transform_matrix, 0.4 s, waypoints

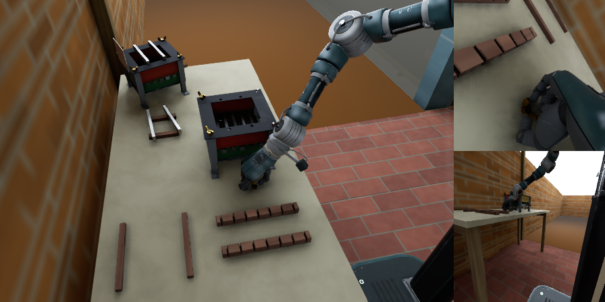R 562 -260 804, 4 -16 -99, 96 28 0, 15, tips 18 26 106, 18 68 108, 7 44 74, -9 40 66, -21 39 60. Base. Camera 741 396 1594, -11 -72 -68, -98 19 -4
matrix: -0.273 0.961 0.040 0.562 0.948 0.276 -0.158 -0.260 -0.163 -0.005 -0.987 0.804; gripper: 0.015; thumb: 0.018 0.026 0.106; index: 0.018 0.068 0.108; middle: 0.007 0.044 0.074; ring: -0.009 0.040 0.066; little: -0.021 0.039 0.060
base: 0.000 0.000 0.000

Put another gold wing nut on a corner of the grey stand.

matrix: -0.272 0.961 0.041 0.562 0.948 0.275 -0.158 -0.260 -0.163 -0.004 -0.987 0.796; gripper: 0.013; thumb: 0.017 0.029 0.106; index: 0.018 0.066 0.108; ring: -0.010 0.040 0.066; little: -0.021 0.039 0.059
base: 0.000 0.000 0.001
